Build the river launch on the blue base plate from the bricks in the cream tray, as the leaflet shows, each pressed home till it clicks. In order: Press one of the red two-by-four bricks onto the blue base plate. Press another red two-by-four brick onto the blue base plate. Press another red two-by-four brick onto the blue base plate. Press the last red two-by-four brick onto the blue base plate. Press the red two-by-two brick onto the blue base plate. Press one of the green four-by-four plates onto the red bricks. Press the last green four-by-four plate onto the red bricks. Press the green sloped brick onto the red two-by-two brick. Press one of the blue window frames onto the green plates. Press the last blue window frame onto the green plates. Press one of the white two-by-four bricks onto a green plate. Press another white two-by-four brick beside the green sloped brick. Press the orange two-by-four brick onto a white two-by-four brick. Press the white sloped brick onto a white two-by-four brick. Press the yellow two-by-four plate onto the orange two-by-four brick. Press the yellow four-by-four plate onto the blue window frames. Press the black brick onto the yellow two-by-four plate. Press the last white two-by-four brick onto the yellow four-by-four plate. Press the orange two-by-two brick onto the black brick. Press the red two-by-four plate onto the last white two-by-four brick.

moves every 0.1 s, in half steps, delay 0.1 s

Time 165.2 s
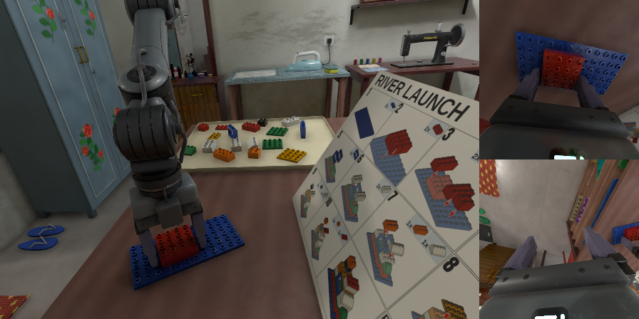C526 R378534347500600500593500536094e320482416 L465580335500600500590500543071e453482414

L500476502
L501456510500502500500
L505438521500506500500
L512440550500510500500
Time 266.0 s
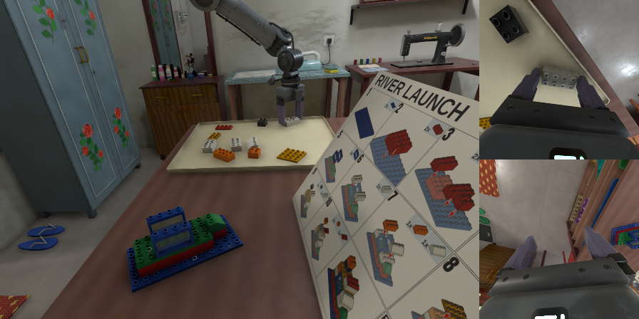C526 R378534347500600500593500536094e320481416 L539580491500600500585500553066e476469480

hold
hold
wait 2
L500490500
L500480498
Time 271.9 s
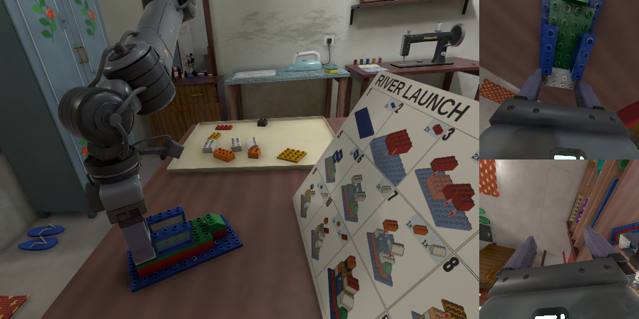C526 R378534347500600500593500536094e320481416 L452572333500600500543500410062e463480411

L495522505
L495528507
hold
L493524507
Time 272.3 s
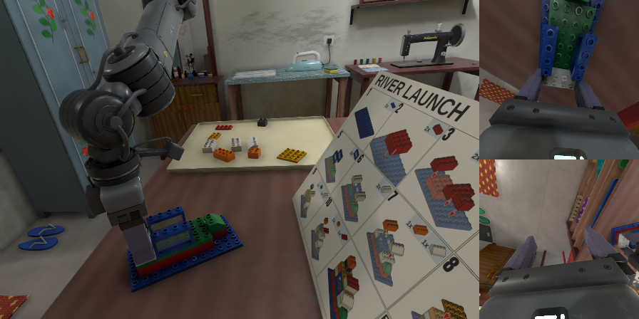C526 R378534347500600500593500536094e320481415 L452573333500600500543500410062e463480411

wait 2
L496512503
L500504500500500502510
L500502500500500502509
hold
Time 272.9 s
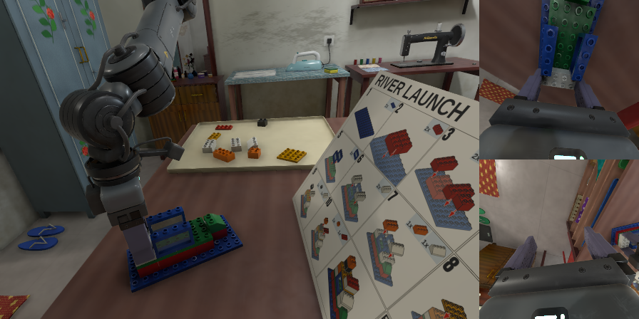C526 R378534347500600500593500536094e320482416 L452573333500600500543500410062e463480411

hold
L500500500500500500500
hold
L498498500
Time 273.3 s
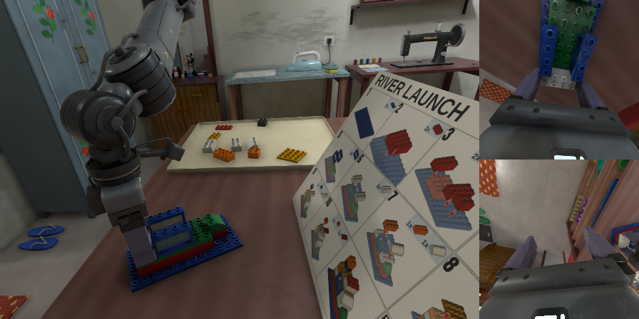C526 R378534347500600500593500536094e320482416 L452573333500600500543500410071e463480411

L498488500
L500474500
L502452502
L499432504
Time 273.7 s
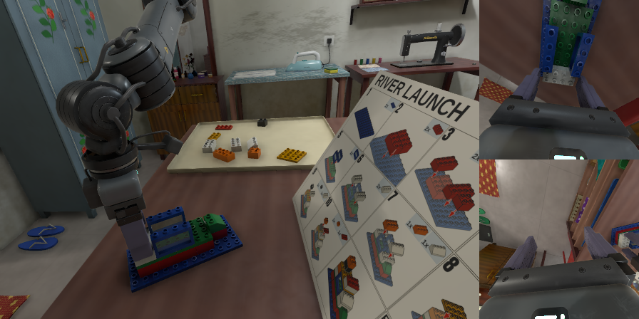C526 R378534347500600500593500536094e320482416 L452569333500600500543500410071e463480412

L502418516500502500500
L510414534500504500504
L520434561502506500500
L528462582502508500500
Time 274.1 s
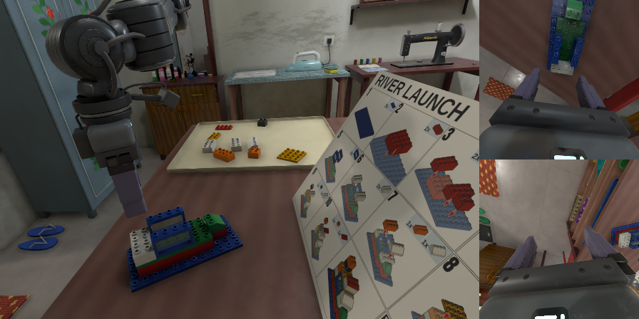C526 R378534347500600500593500536094e320481416 L453551338500600499542499409071e457483421

L532492597502508500500
L533512603502510500500
L531522605500510500500
L531526603500510500500
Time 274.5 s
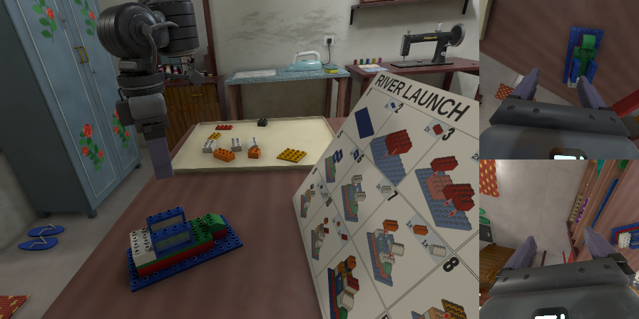C526 R378534347500600500593500536094e320482416 L460550359500600500535500406075e450485438

L533526603502510500500
L533524601500510500500e530480593
L531524601500508500500e542470598
L531526603500508500500e553460593
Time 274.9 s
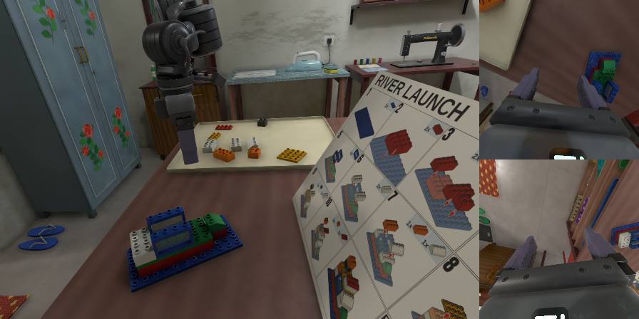C526 R378534347500600500593500536094e320481416 L468556384500600500528500404075e458481464

L532526599500510500500e559452590
L531526601500510500500
L531524601500510500500
L531524601500510500500
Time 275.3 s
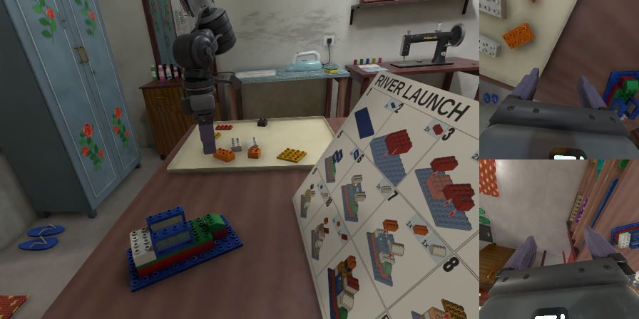C526 R378534347500600500593500536094e320481416 L475561404500600500521500402075e468472479

L531524601500508500500
L531524601500508500500e527440556
L531526601500510500500e520444549
L530526599500510500500
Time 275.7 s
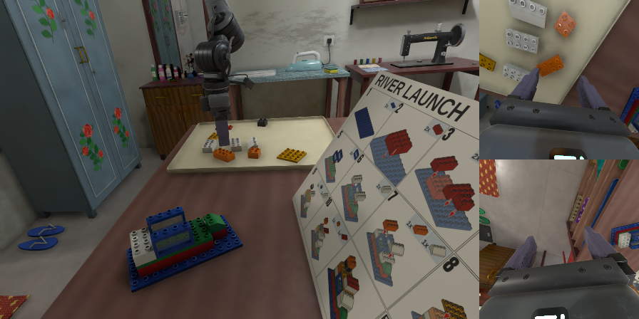C526 R378534347500600500593500536094e320481416 L482566426500600500514500401075e477458493

L529526586500508500500
L525524572500506500500
L514522548500504500500
L507518527
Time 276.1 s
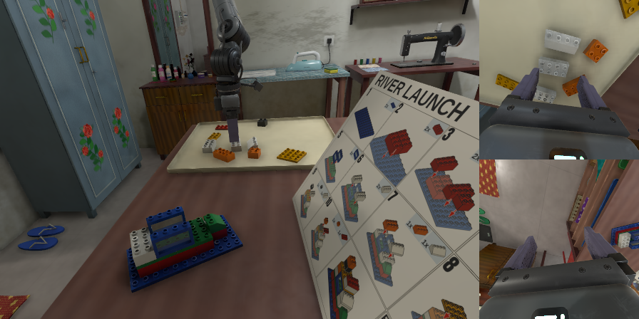C526 R378534347500600500593500536094e320481416 L488572444500600500509500400075e480449500

L503512510
hold
hold
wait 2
L498512500500502500500
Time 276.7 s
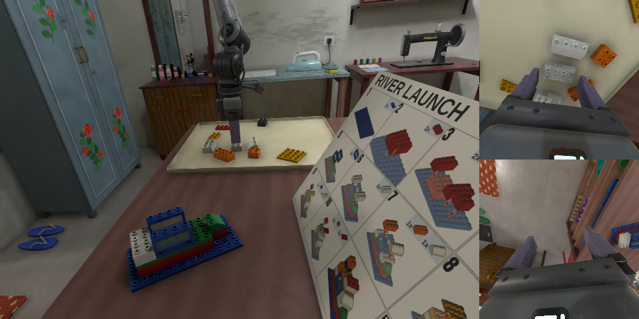C526 R378534347500600500593500536094e320481416 L488574446500600500508500400075e480449500

L498524500
L500528500
L500524498
L500516500
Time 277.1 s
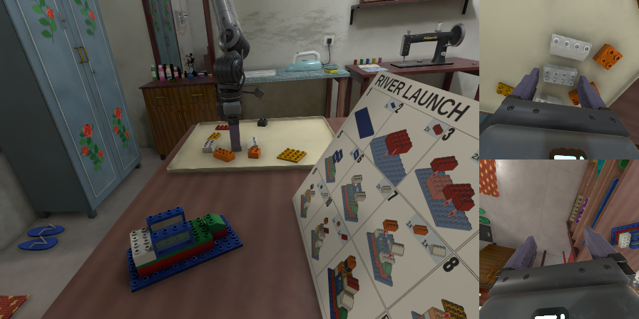C526 R378534347500600500593500536094e320481416 L488578446500600500507500400075e480451498

L500510500
L502504500
hold
L500500502500500500476
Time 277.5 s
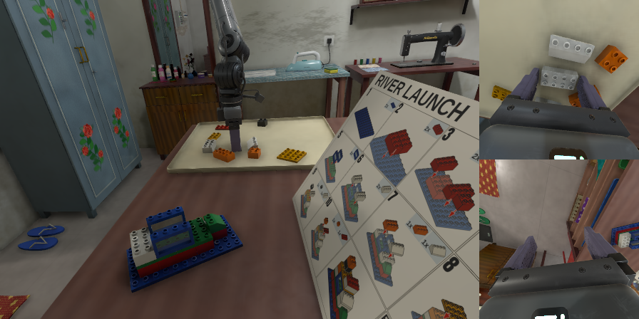C526 R378534347500600500593500536094e320481416 L488581446500600500507500400075e479453497

L500500502
hold
hold
hold
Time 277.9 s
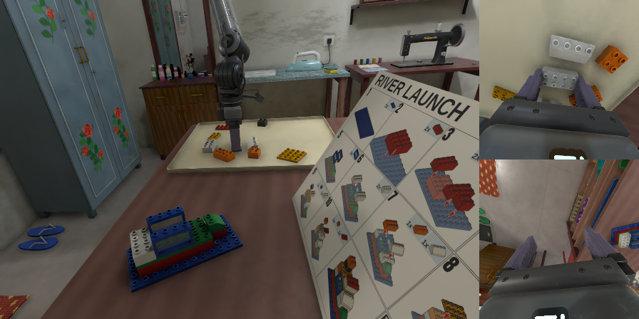C526 R378534347500600500593500536094e320481416 L488581446500600500507500400063e480453497

hold
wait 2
L500490500
L500476498
L500462486500498500500
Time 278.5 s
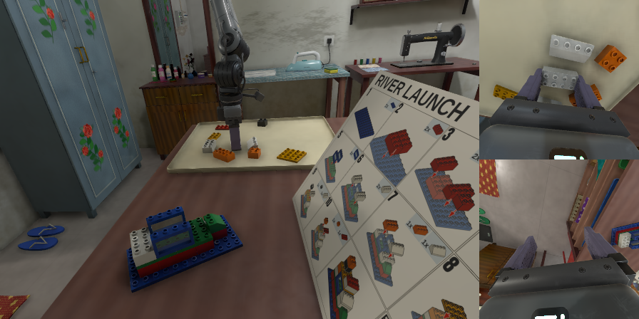C526 R378534347500600500593500536094e320481416 L488579446500600500507500400062e480452497

L496452469500496500500e499488510
L491454442500494500500e494508497
L486464418500492500500e493530479
L486474401500490500500
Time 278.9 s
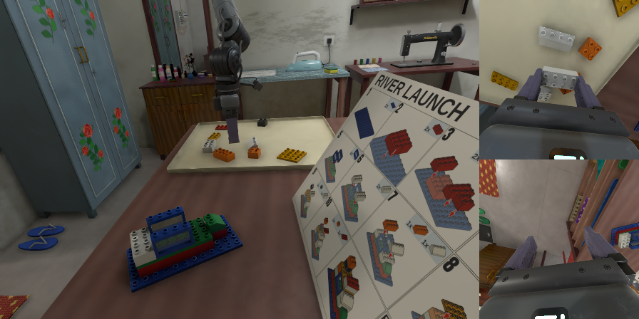C526 R378534347500600500593500536094e320481416 L487570437500600500511500401062e480450499

L487482398500490500500
L485488397500490500500
L485490397500490500500
L487490398500488500500e471564426
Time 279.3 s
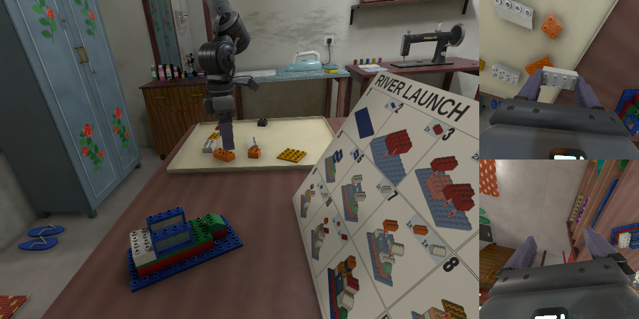C526 R378534347500600500593500536094e320481415 L484566414500600500519500402062e478462488

L487490398500488500500
L485490397500490500500
L487490398500490500500
L487490398500490500500
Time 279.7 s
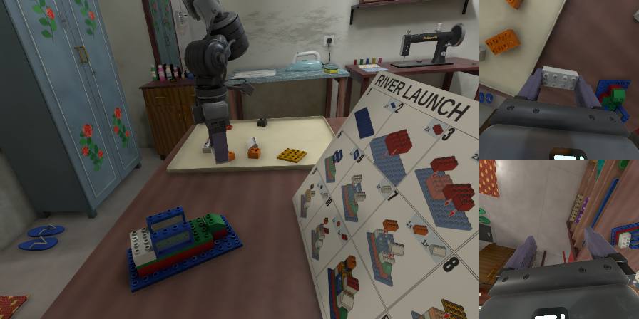C526 R378534347500600500593500536094e320482415 L480563392500600500527500404062e472475471

L485490397500490500500
L485490397500490500500
L487488398500488500500
L487490398500488500500
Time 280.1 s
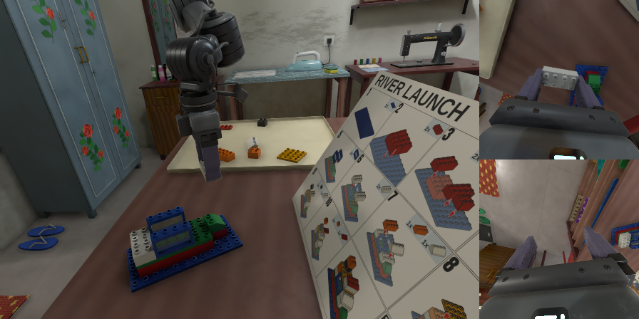C526 R378534347500600500593500536094e320482415 L477561366500600500536500407062e466483445

L486492401500490500500
L487494414500492500500
L491498428500492500500
L494506453
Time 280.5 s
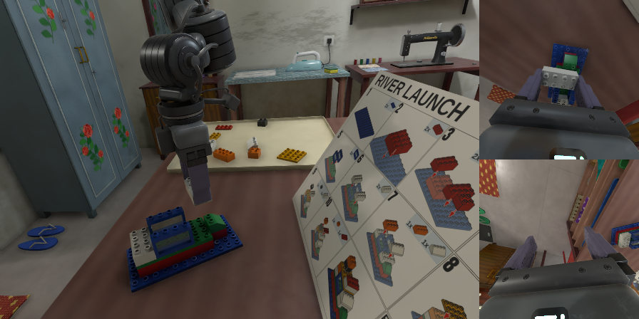C526 R378534346500600500593500536094e320482415 L474560349500600501542501409062e466483431

L495508473498498500500
L499508490498498500500
L500508498
L500506500
